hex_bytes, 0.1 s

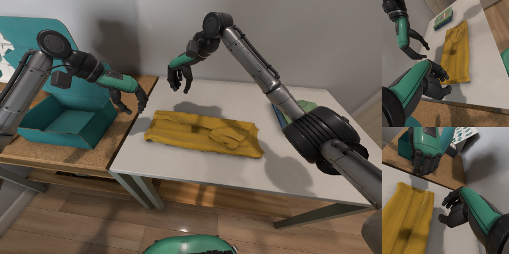R -33 280 432, 0 100 -1, -89 1 45, 25, tips 15 28 124, 21 67 125, 4 67 125, -12 68 121, -27 70 109. L -183 304 340, -1 100 0, -95 0 -33, 18, tips 16 -33 123, 21 -65 125, 4 -67 125, -12 -68 121, -28 -70 109. Base. Camera 422, 1 75 66, 100 -1 0

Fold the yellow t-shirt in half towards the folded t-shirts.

8378928598017F9798BB38008008008008008008008008008008008008008008008257E183F80C80287ABBE800800800800800800800800800800800800800800800800800800
